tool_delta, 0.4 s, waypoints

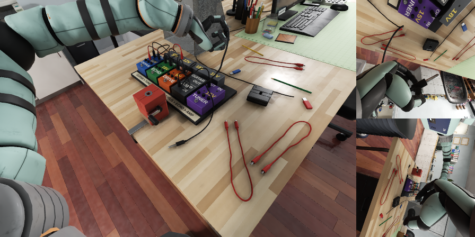R 478 219 45, 13 65 75, -99 0 17, 14, tips 14 21 90, 14 58 92, 5 37 62. L 113 181 443, 92 -8 39, -25 -88 40, 3, tips 14 -27 90, 16 -48 91, 6 -38 53. Base. Head 28 38. Camera 489, -8 76 65, 99 10 0

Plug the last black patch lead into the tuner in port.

R500500500500500500499t500500500i500500500m500500500 L522485503497530467497t502483492i504517485m500501501 B500500500
